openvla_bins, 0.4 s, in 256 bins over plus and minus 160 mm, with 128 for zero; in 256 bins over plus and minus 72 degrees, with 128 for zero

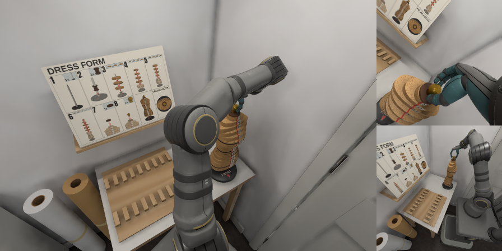R 179 -74 690, 0 74 67, -41 -61 67, 29, tips 13 16 105, 20 57 105, 6 57 105. Base. Camera 830, 0 -74 -67

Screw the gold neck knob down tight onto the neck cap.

128 128 128 128 126 127 63 128 127 128 128 124 128 128 124 128 128 128 128
